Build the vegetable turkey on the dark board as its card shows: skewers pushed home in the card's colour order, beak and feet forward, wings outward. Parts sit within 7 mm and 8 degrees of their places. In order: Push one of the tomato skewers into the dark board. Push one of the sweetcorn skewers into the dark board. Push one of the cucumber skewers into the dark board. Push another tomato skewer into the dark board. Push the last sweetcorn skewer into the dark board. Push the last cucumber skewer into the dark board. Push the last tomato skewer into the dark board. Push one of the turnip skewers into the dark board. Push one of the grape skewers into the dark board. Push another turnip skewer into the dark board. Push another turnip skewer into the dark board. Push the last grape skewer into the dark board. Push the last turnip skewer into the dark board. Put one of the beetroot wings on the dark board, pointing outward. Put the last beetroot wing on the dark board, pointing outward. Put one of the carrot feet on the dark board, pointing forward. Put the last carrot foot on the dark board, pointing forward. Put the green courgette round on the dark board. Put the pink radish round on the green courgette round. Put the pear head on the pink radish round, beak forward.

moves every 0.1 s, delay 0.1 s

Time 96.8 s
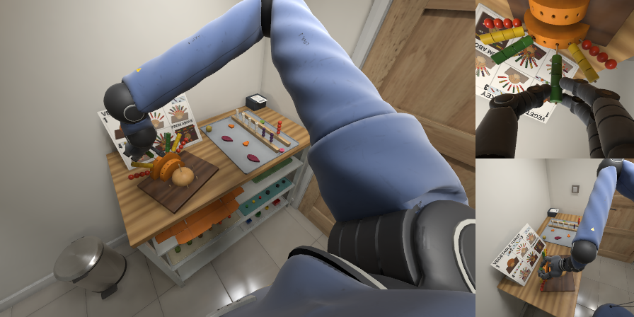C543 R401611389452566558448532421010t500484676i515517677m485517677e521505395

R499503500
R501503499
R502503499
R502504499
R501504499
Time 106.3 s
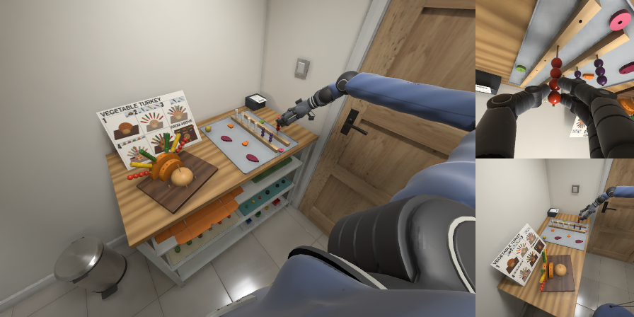C543 R559627468435569532459504409012t500481676i515513677m485518678e663554340

R495465496t500517493i500487495m500484494
R487465493t500518492i500486494m500483493
R478467490499501500500t500521491i500484493m500481493
R469469486t500522490m500480492
R462471483500501500500
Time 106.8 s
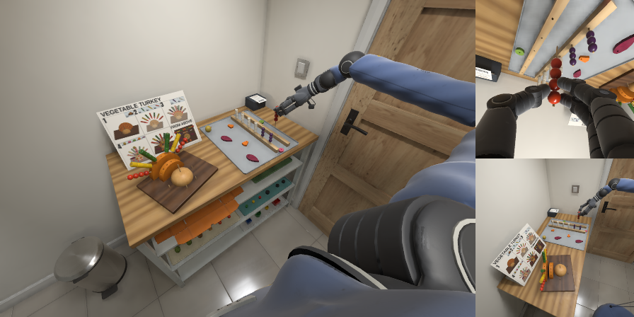C543 R552609464436569533458504410011t500481676i515513677m485517678e663553340

R458477480500501500500
R456483479499501500500
R454490479499501500500
R452496478499501500500e489490513
R451497477500501501500e488489514
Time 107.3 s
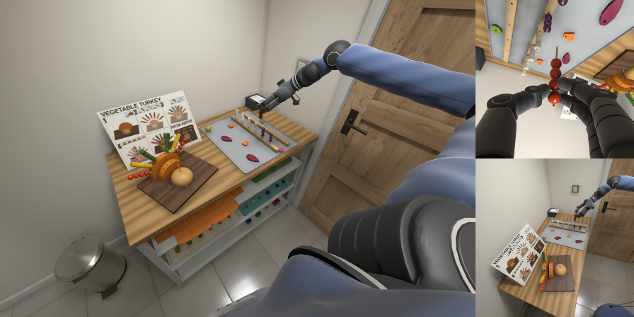C543 R528600454437570534455503411011t500481676i515513678m485517678e659550346

R451497477500501501500e487488515
R452499476500502500500e485488518
R451497477e483487520
R452498477499501500500e480487522
R452498477e477485523
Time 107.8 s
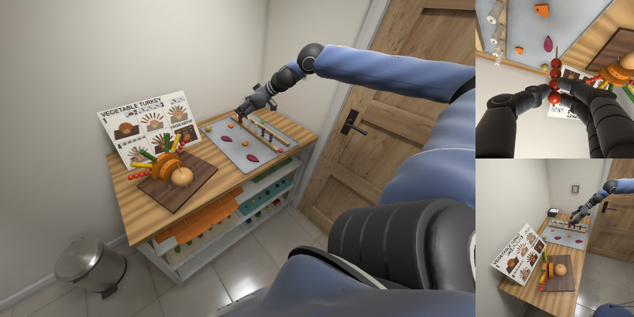C543 R501600442438570536452503412011t500481676i515513678m485517678e650542357

R452498477500501501500e474483523
R452497477500502501500e471483524
R452498477
R452498477500501500500
R452498477500501500500
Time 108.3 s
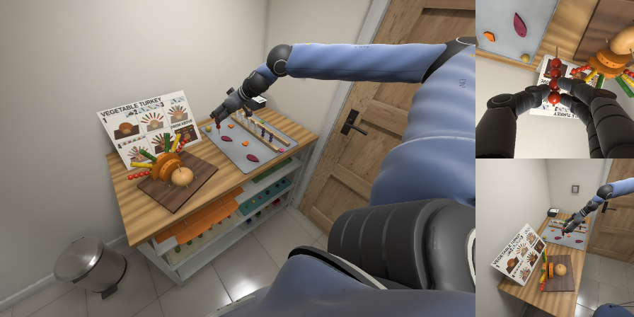C543 R474600430439570537450501413011t500481676i515513678m485517678e634532372

R452498477499501500500e459483525
R451498477499501500500e456482524
R451498477500502500500e454484523
R452498477e452486521
R452498477500501500500e451486519
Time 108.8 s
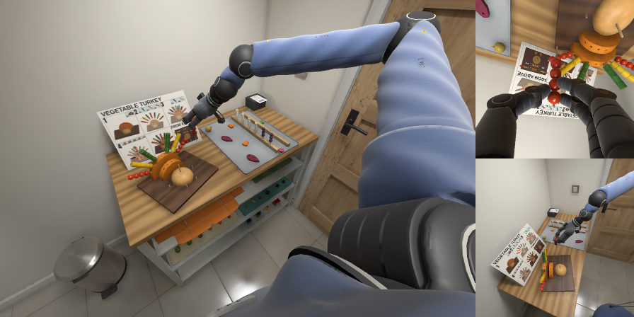C543 R447600418440571538447501415011t500481676i515513678m485517678e608521386

R452499477500501500500e449486517
R452498477500502500500e447487515
R453499477e446490513
R456500479500501500500e450492510
R466504483e460497507
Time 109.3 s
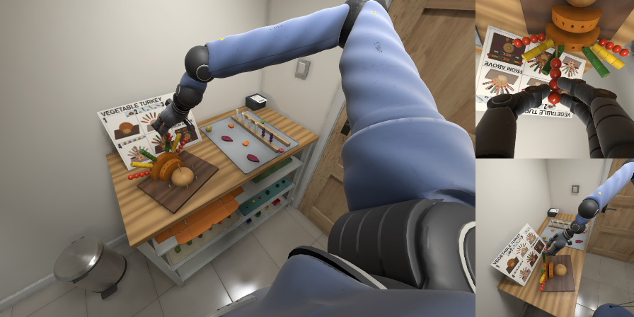C543 R421600406441571539445500416011t500481676i515513678m485517678e577512395

R476509487500501500500e471504506
R487509492e485505504
R495507497
R499503498
Rt500521491m500479491
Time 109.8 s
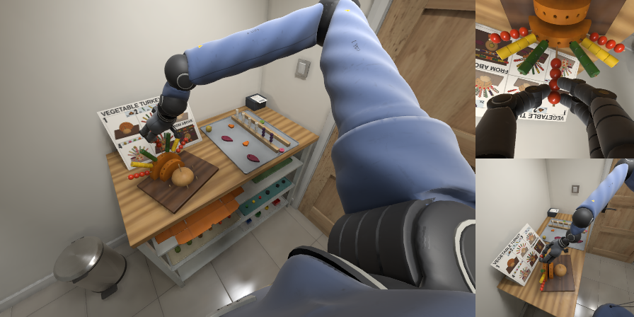C543 R412605402442571539444500417011t500481676i515513678m485517678e562511398

hold
hold
R499500498500500501500
R500502497501500502500
R500503496
R500504496502500502500
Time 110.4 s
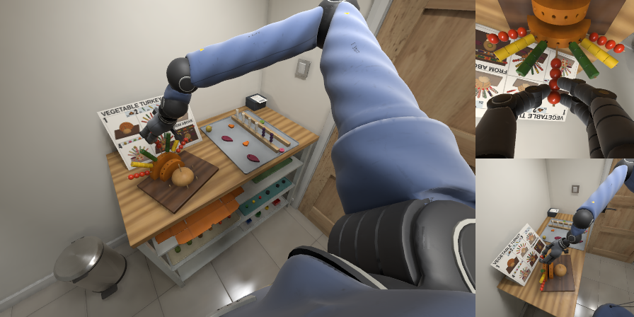C543 R412606402440570540444500417011t500481676i515513677m485517678e563513398

R499504497
R498503498
R497503499
R497503499
R498503500
